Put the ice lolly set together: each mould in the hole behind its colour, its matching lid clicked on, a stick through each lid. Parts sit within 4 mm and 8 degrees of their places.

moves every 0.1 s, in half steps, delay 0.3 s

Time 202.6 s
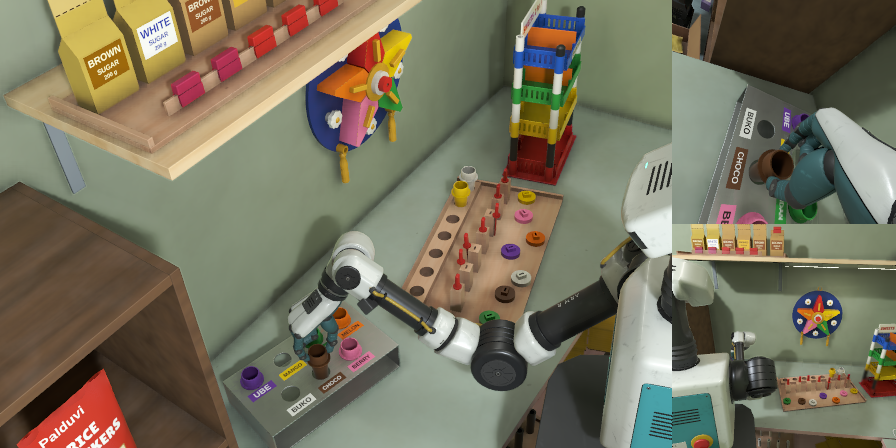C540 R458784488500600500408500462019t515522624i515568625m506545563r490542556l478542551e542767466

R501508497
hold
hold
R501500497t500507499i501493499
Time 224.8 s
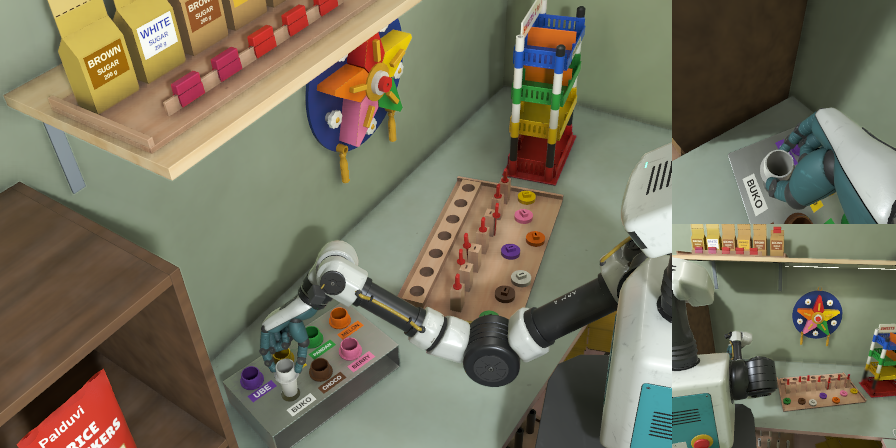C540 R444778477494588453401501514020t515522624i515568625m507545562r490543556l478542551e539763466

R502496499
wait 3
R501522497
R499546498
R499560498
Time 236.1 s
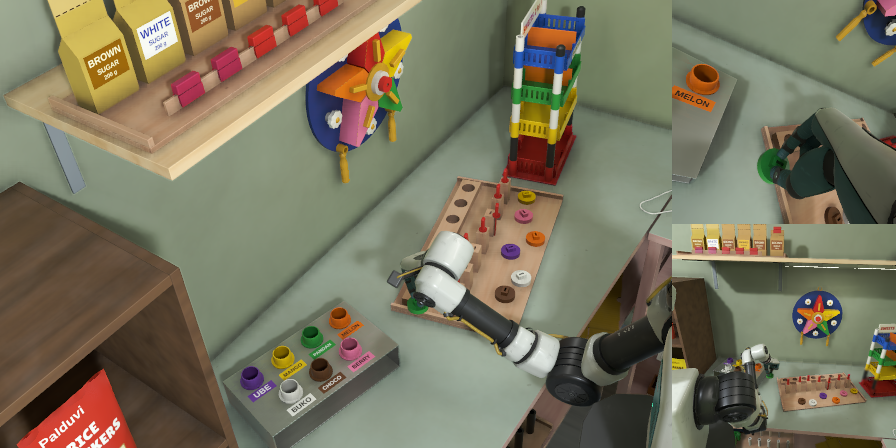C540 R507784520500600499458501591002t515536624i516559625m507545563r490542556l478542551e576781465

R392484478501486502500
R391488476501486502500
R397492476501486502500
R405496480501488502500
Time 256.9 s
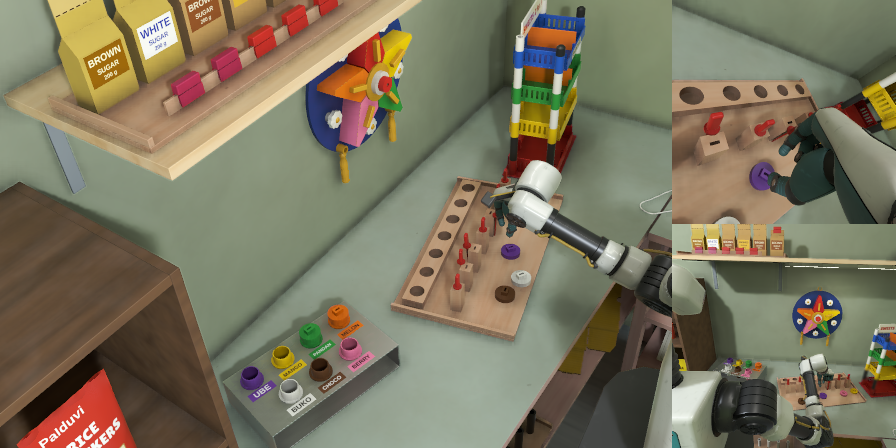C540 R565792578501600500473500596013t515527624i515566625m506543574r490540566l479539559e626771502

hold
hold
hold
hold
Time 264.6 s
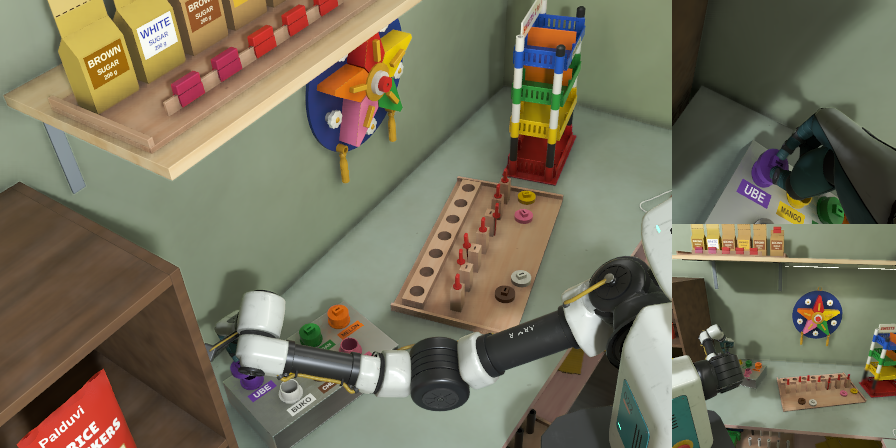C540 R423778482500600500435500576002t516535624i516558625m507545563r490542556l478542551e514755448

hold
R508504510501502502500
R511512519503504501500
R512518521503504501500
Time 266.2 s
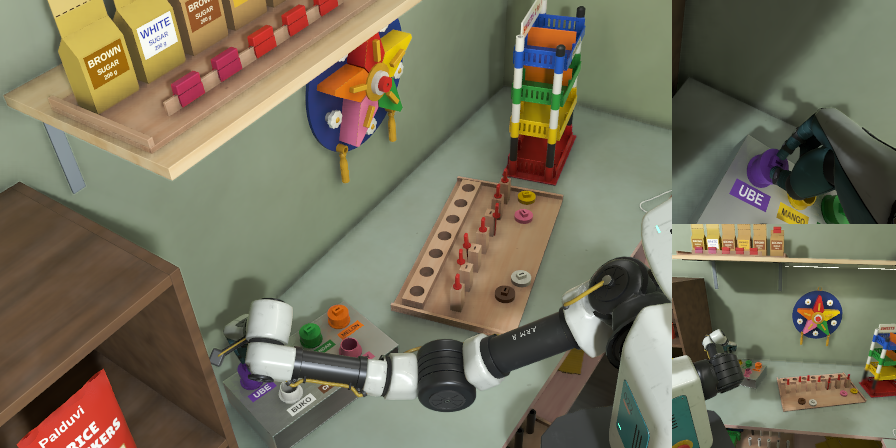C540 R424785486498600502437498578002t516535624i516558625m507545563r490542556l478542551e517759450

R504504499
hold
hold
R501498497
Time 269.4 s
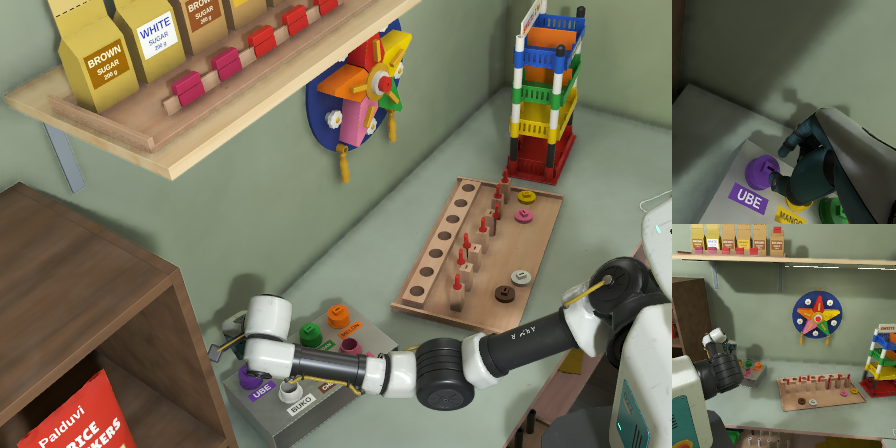C540 R424782486497600502437497578010t514528624i516564625m507543566r490541560l478540554e516758450

Rm500501504r500500502l500501503 B499505487
Rr500500502l500500501 B498510474
Rr500500502l500500501 B498516460
Rr500500502 B498520449
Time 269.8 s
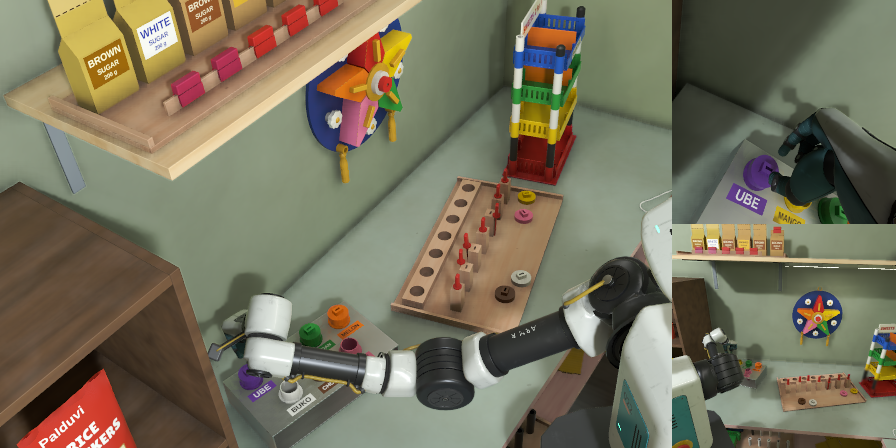C540 R424782487497600502438497578011t514528624i516565625m506543573r490541563l479539558e516758450

B497525439
B497527433
B497529427
B497529425
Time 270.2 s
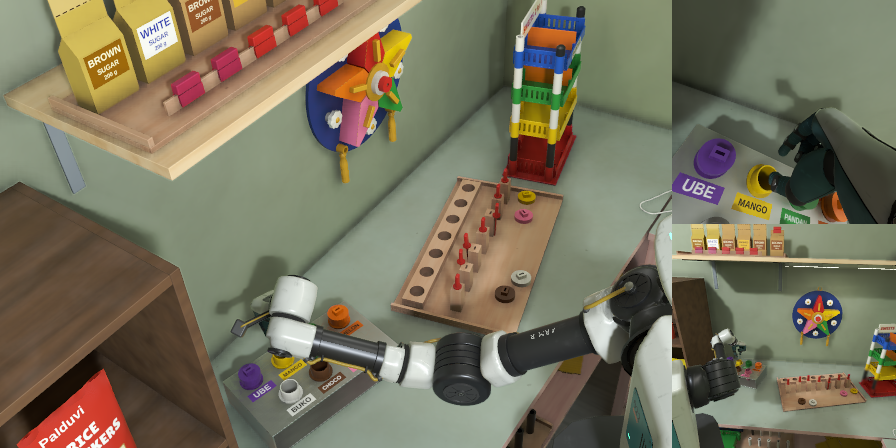C540 R439782501497600502449497586011t514528624i516565625m507543574r490541565l478539560e524758452

B497529425
B497527431
B497525437
B498521446
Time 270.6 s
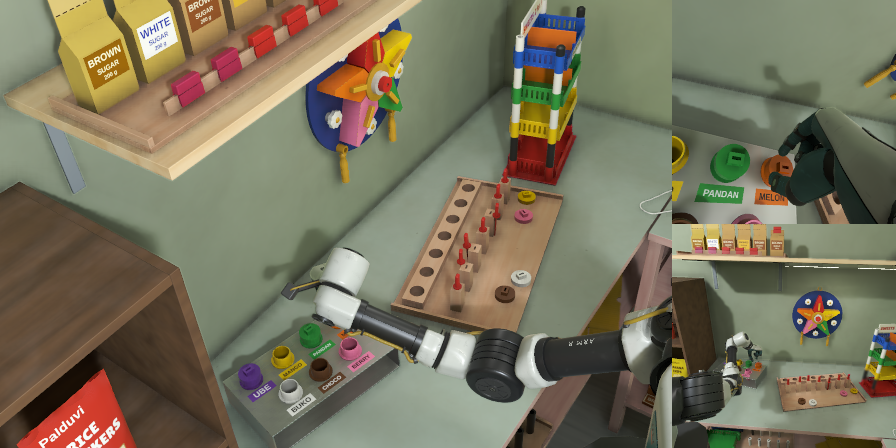C540 R467782519498600503469497595011t514528624i516565625m507543574r490541566l478539560e539758453

B498517457
B498512469
B499507482
hold
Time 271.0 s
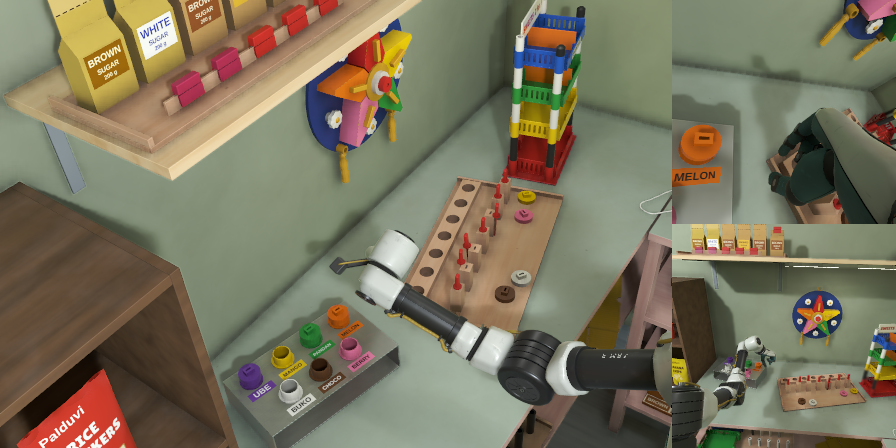C540 R493782529498600503486497599011t514528624i516565625m507543574r490541566l478539560e553758451

hold
hold
hold
hold
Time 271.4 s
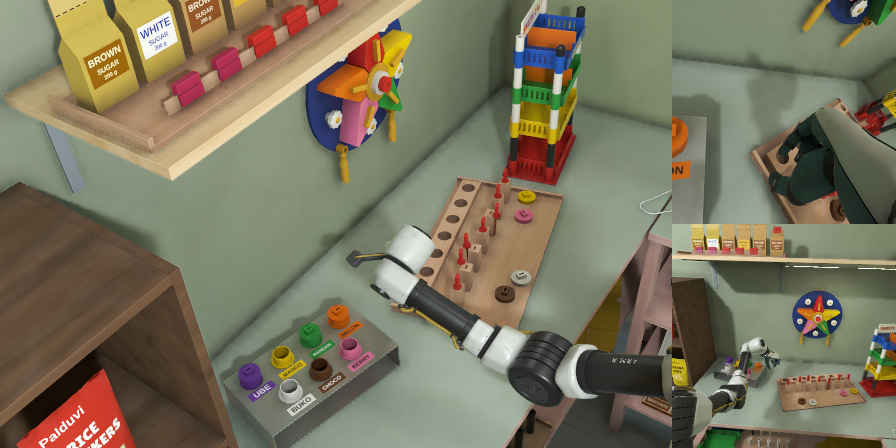C540 R500782531498600503491497600011t514528624i516565625m507543574r490541566l478539560e557758450

R526472501500486500500
R553456510500470500500
R573462518500464500500
R582484519499464498500
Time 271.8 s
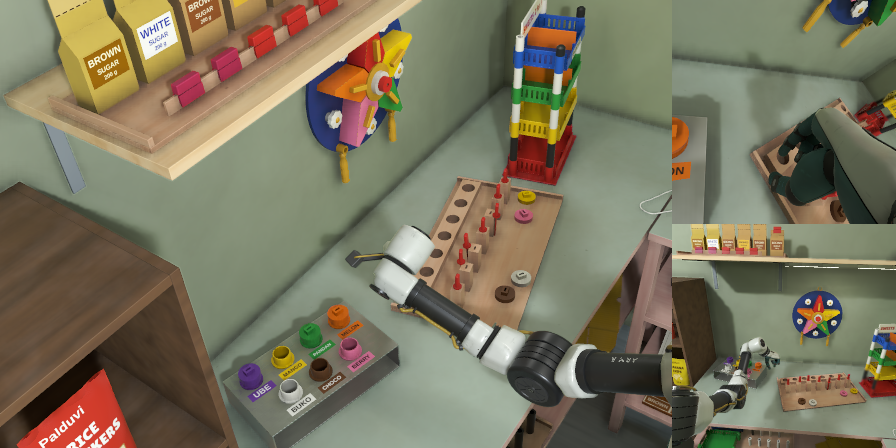C540 R500782531498600503489497599011t514528624i516565625m507543574r490541566l478539560e557758450

R586498519499464498500
R585506517499464498500
R583510518499464498500
R583514516497464499500
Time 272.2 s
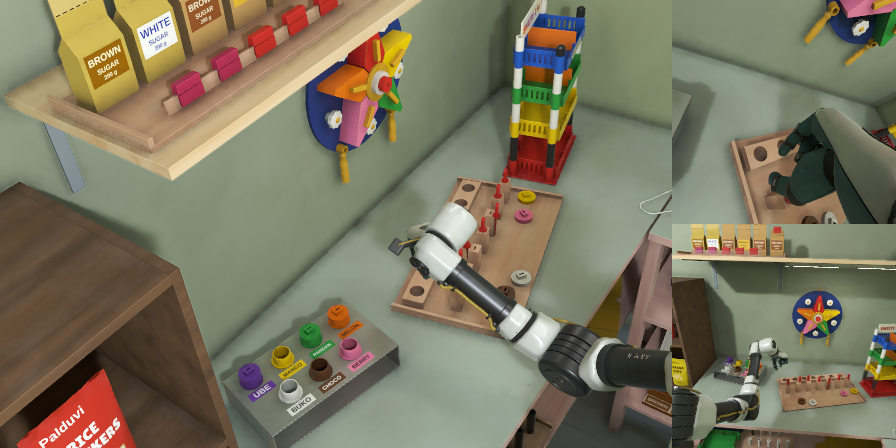C540 R515777535498600503464497593011t514528624i516565625m507543574r490541566l478539560e572763457

R581520517498464501500
R581526517498464501500
R578532516500464500500
R576536515499464498500
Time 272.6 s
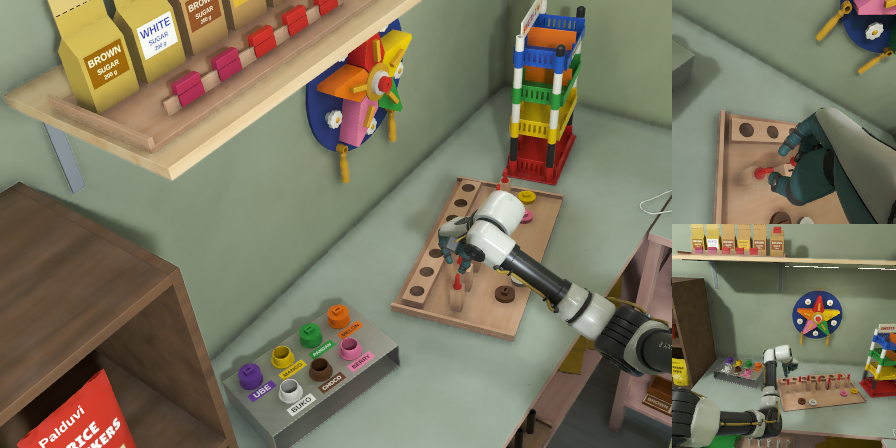C540 R533780539499600502441498581011t514528624i516565625m507543574r490541566l478539560e598764466

R569544513497464499500
R562550513498466501500
R548556510498468501500
R530554506500472500500
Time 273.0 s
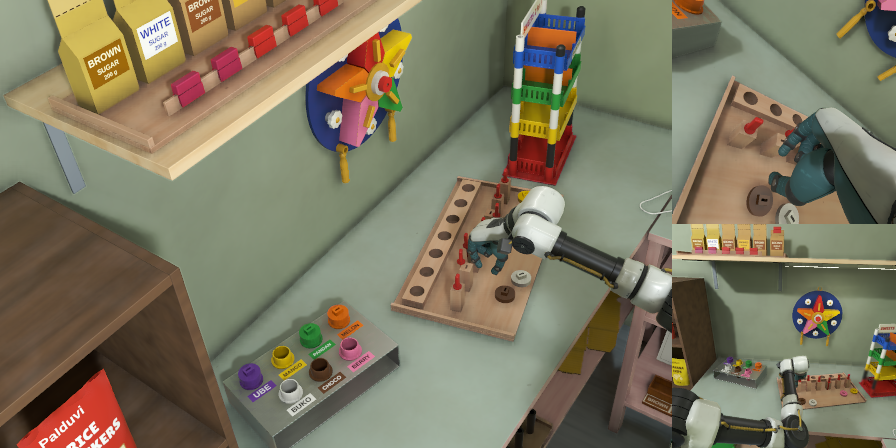C540 R550788543500600501422499562011t514528624i516565625m507543574r490541566l478539560e624754472

R513534500500482500500
hold
hold
hold
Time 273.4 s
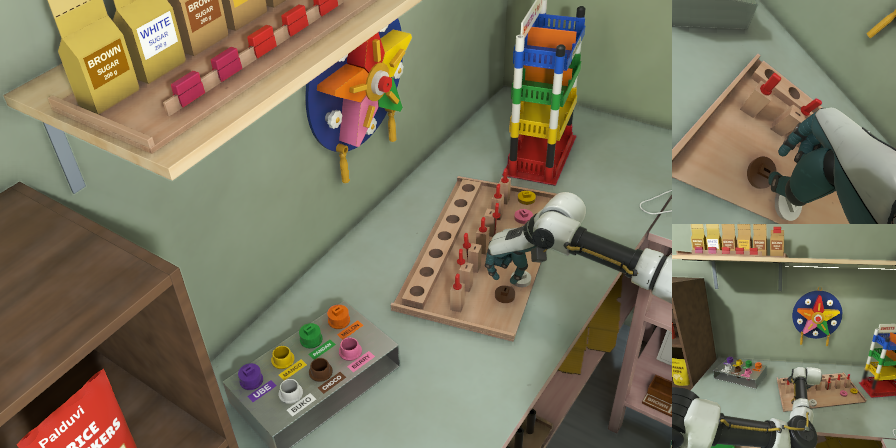C540 R559800545500600500410500543011t514528624i516565625m507543574r490541566l478539560e631749473

R501496497
hold
R502498499
hold
hold
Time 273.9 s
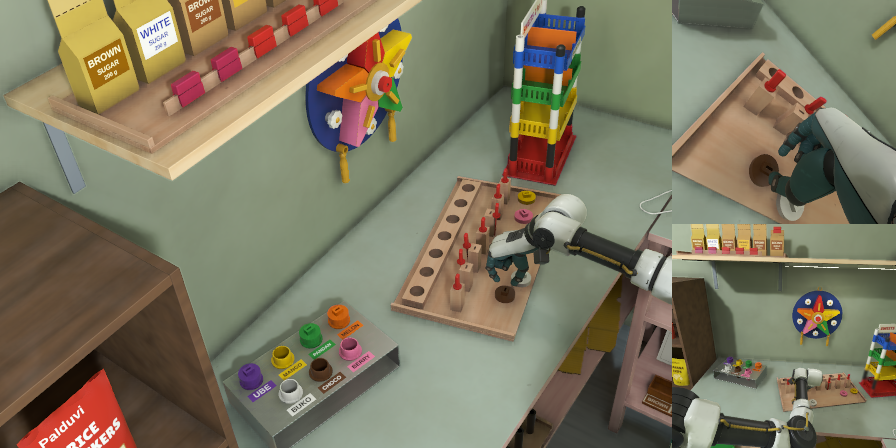C540 R559800545500600500409500542011t514528624i516565625m507543574r490541566l478539560e631750473

hold
R499508496
R499522496
R499526498
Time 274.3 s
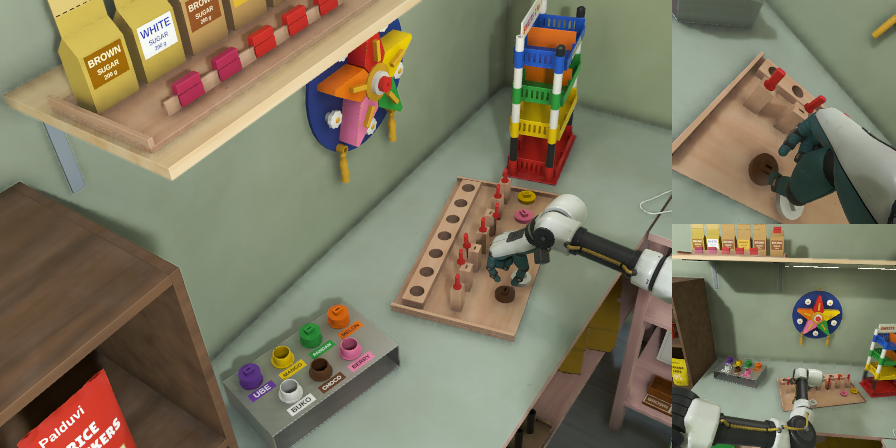C540 R559801545500600500409500542011t514528624i516565625m507543574r490541566l478539560e631750473

R501520497
R501514497
R501508497
hold
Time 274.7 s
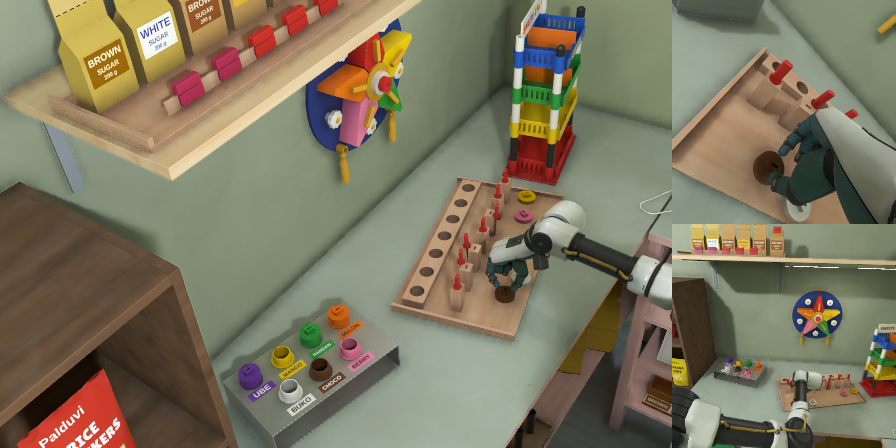C540 R559805545500600500409500542011t514528624i516565625m507543574r490541566l478539560e629752472

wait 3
Rt501504500i500497500
hold
Ri500497500
Rt500503500i500497500
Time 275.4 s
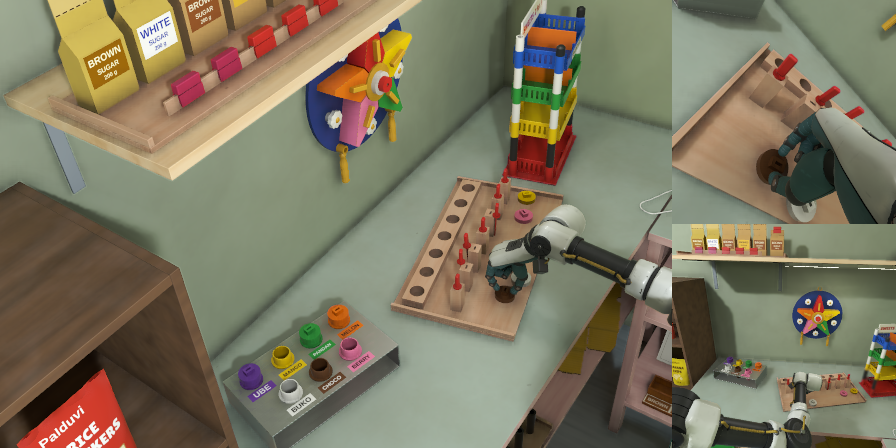C540 R559807545500600500409500542011t514528624i516565625m507543574r490541566l478539560e628754471

Ri500497500
Rt500503500i500496500
Rt500503500i500496500
Rt500501500i500499500
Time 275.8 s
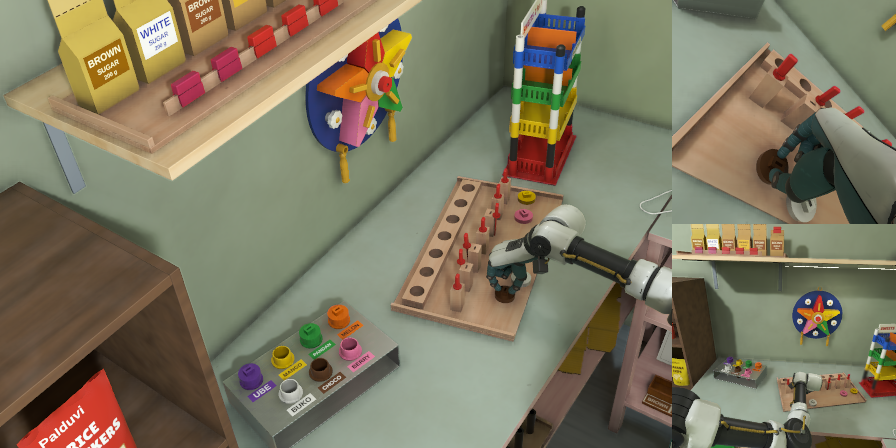C540 R559807545500600500409500542006t515532624i516562625m507543574r490541566l478539560e628754471

Rt501505498i501495498m500500499r500500499l501500499
Rt501510496i502490496m500500497r500500497l501500497
Rt501511496i502489496
Rt501511497m500500497r500500497l501500497
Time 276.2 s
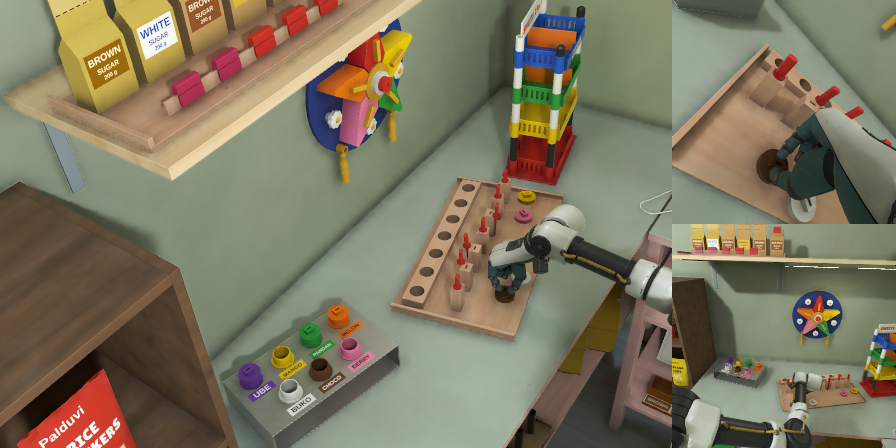C540 R559807545500600500409500542003t515534624i516560626m507543574r490541566l478539560e628754471

Rm500500497r500500497l501501497
Rm500500497
R500494496m500500497r500500497l500500498
R500472496m500500497l500500498
R499446496m500500497r500501497l500500498
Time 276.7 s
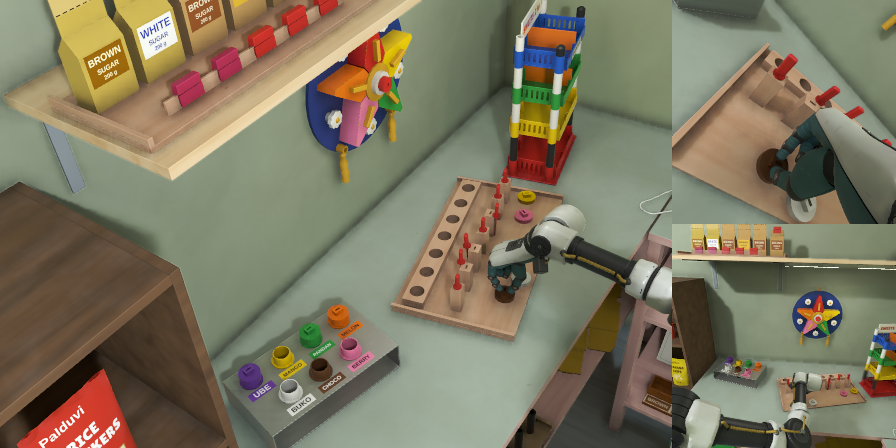C540 R559807545500600500409500542002t515535624i516559625m507544570r490541561l479539556e628754471

R483420489500504500500
R464410477500508500500m500500497l500501499
R443412466500510500500r499501499l500501499
R428426456500512500500
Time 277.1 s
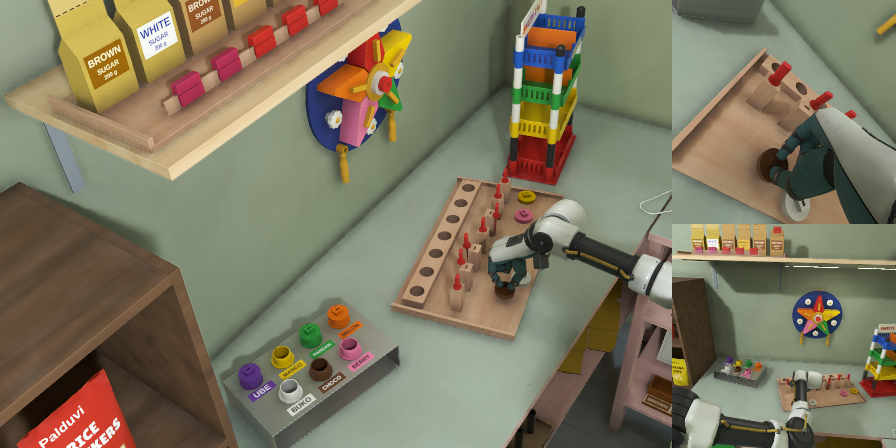C540 R559802545500600501409500542002t515535624i516559625m507544566r490541558l479540553e630751473

R417438450500512500500m500501499r499501499l500501499
R414446451500510500500
R411454450500510500500
R410458446500510500500
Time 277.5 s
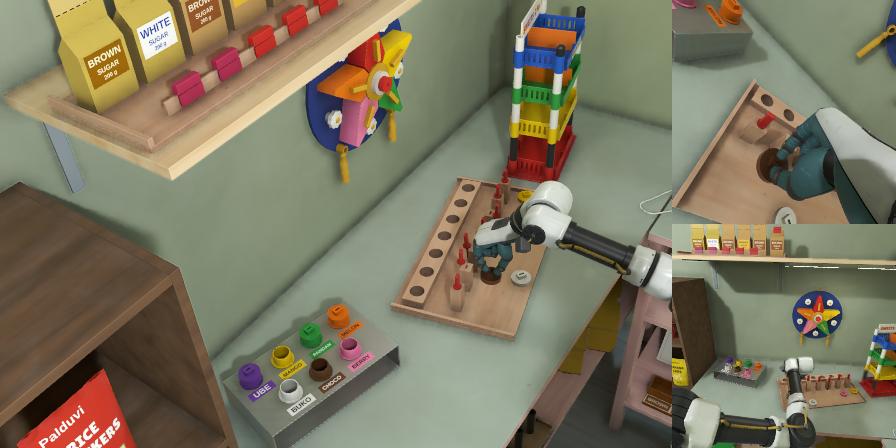C540 R548785539500600500412500548002t515535624i516559625m507544563r490542557l479541552e627750474

R409462444500510500500
R407466445500512500500
R407472445499512498500
R406474443500510500500
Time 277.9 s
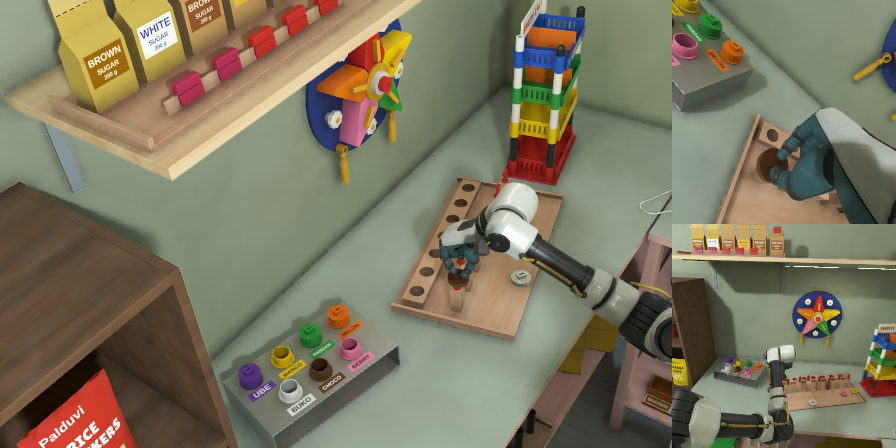C540 R529775529500600500417500555002t515535624i516559625m507545563r490542556l478541551e605762469

R406478443502510499500
R407482445502510499500
R404484444500512500500
R404490444500512500500
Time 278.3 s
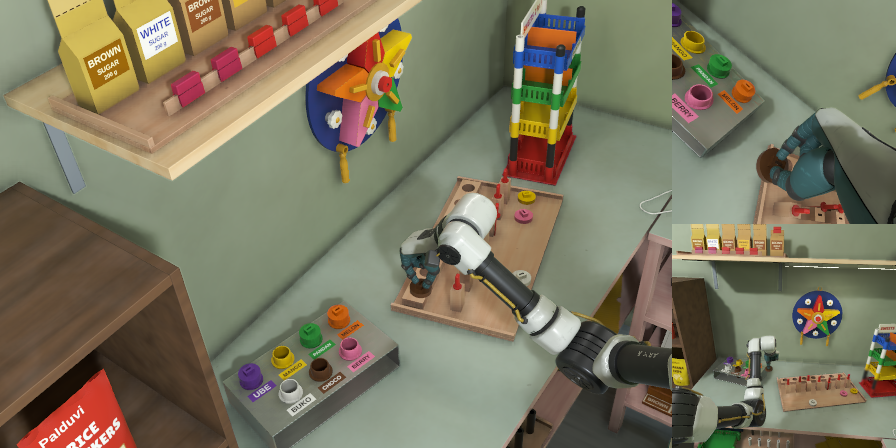C540 R509770517500600500421500562002t515535624i516559625m507545563r490542556l478541551e577765458

R406496443502510499500
R407504445502510499500
R407512445501512502500
R412522445501512502500
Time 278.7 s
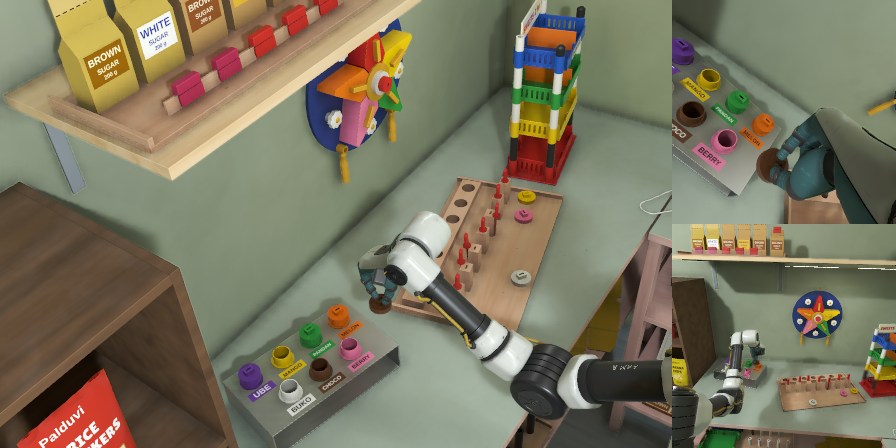C540 R488767506500600499427500568002t515535624i516559625m507545563r490542556l478541551e555761444

R422536452500510500500
R437546463502508499500
R459554475501508502500
R479552484501506502500
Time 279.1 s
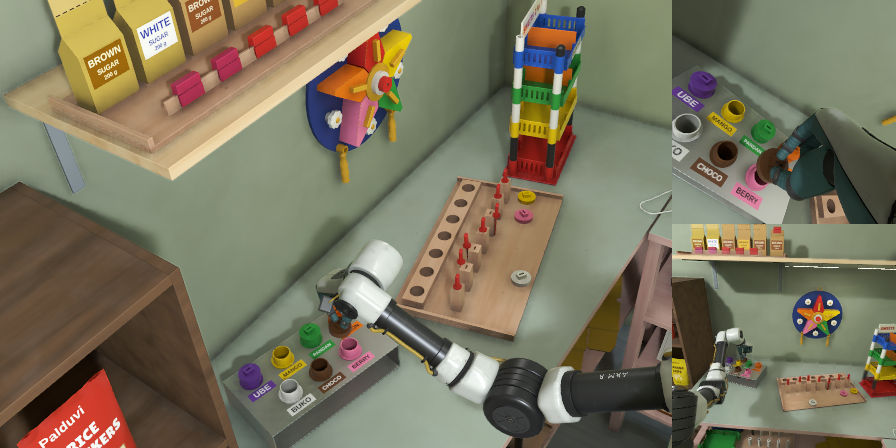C540 R468770494500600500433500574002t515535624i516559625m507545563r490542556l478541551e543754433

R495532491
hold
R501496497
hold
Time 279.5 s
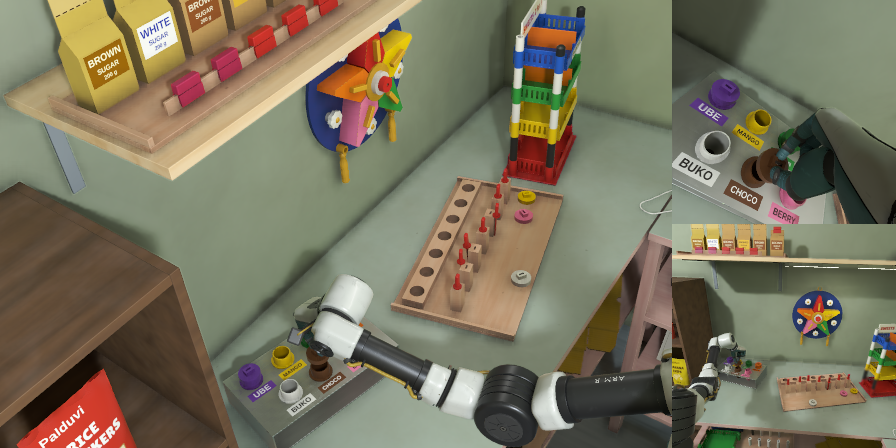C540 R458781489501600500437500578002t515535624i516559625m507545563r490542556l478541551e539751428

hold
R501504497498502501500
R503514497497502499500
R503516497
R501510497
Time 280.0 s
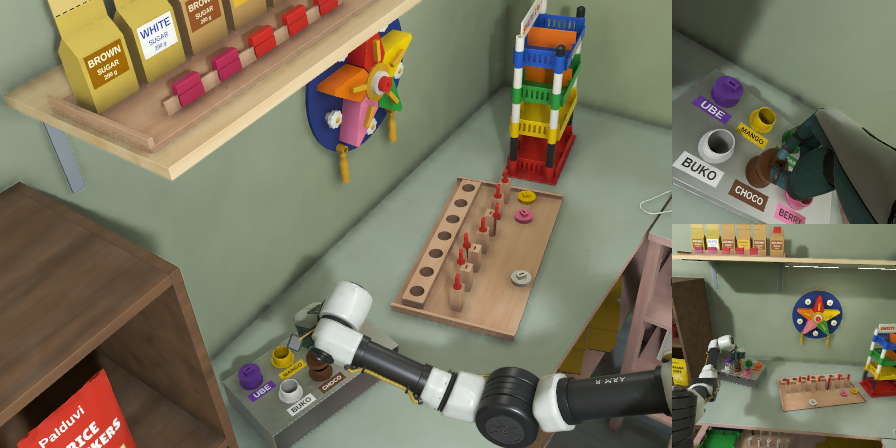C540 R458783489500600500437500578002t515535624i516559625m507545563r490542556l478541551e539752428

R501508497
R501510497
R501506497
hold
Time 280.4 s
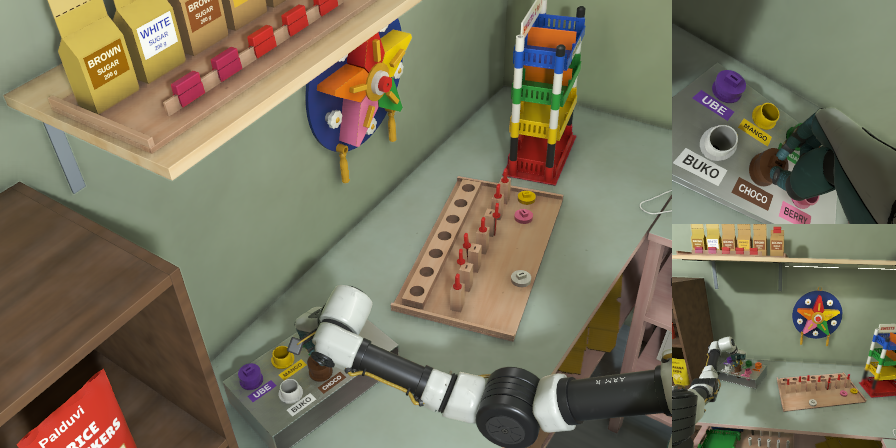C540 R458786489501600499438502578002t515535624i516559625m507545563r490542556l478541551e540752428

hold
R501500497
R501504497
R501508497
R501512497
R501516497
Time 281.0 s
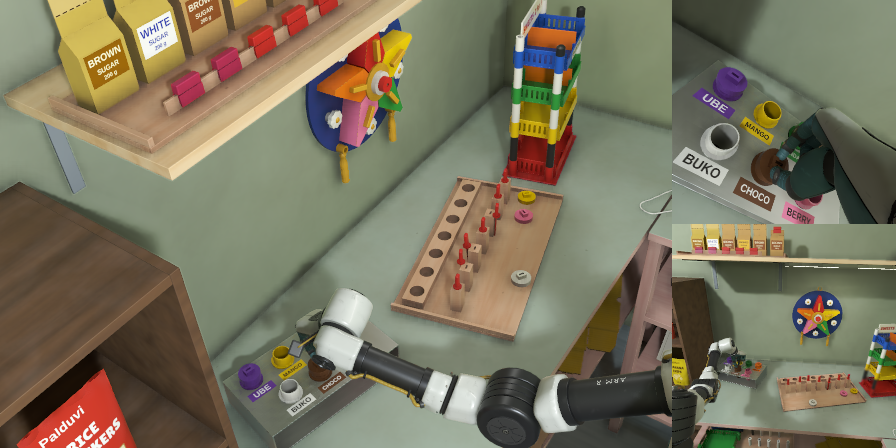C540 R458788489501600499438501578002t515535624i516559625m507545563r490542556l478541551e540753428

R503522497
R503526497
R503530497
R503534497
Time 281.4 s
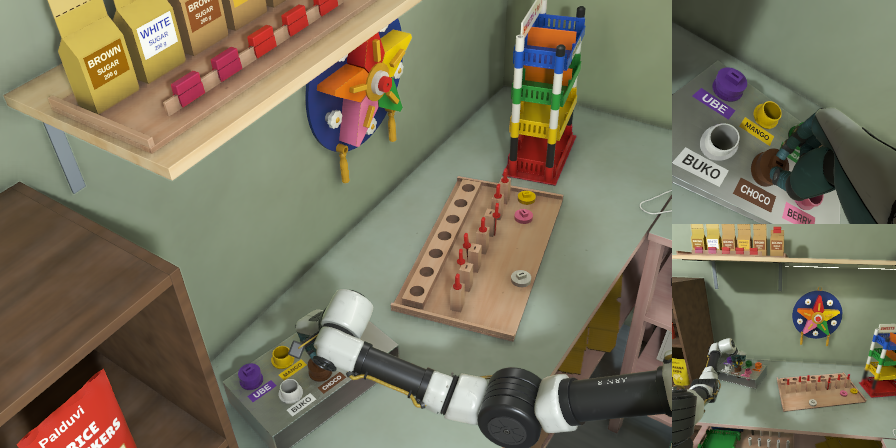C540 R458788489500600499438501578002t515534624i516558624m507545563r490542556l478541551e540753428

R503538497
R503544497
R503548497
R496502501500500500500
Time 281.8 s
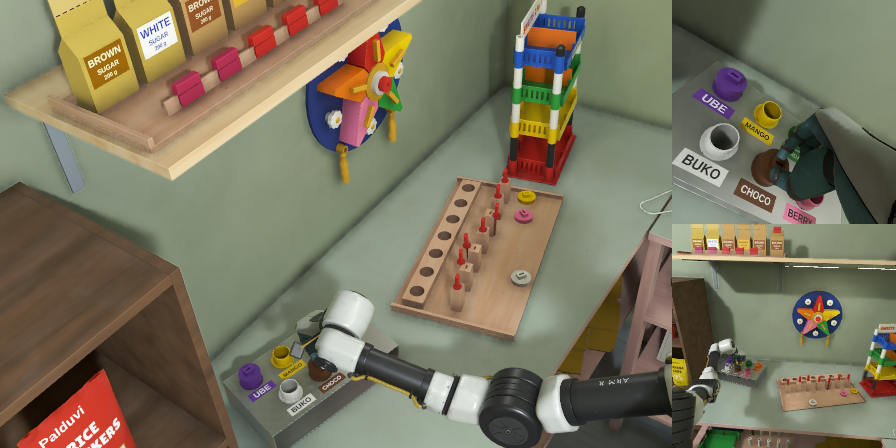C540 R458789489499600500438500578002t515534624i516558624m507545563r490542556l478541551e540753428

hold
hold
Ri501493498r500501499
hold
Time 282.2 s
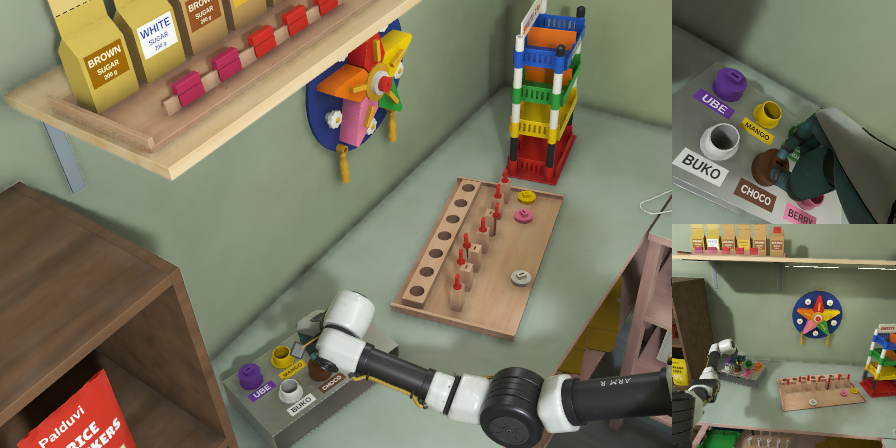C540 R458789489499600499438500578002t515534624i516558624m507545563r490542556l478541551e540752428

hold
R497500499t501507498i501496498
Rt500501500i500499500
R499498498t500498500i500502500
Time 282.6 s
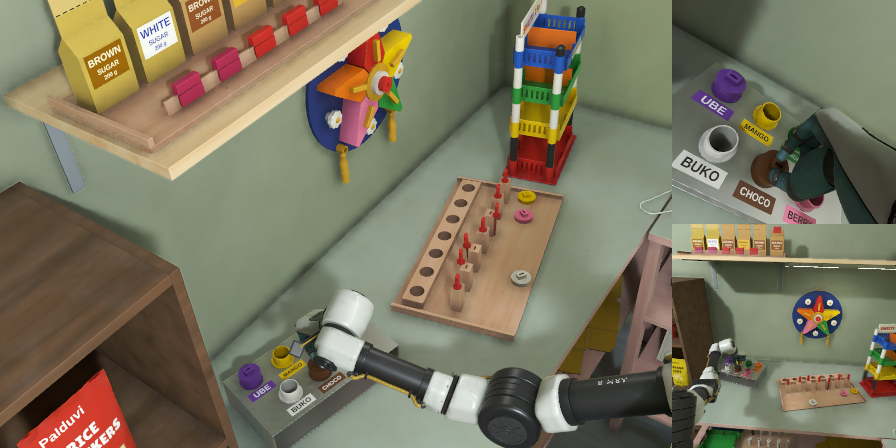C540 R458788489499600499438500578003t515533624i516557624m507545563r490543556l478541551e540753428

R499492498t500496500i499504500
R501472497
R506452500
R539450518500502500500i500502500m500500502r500499502l500499502
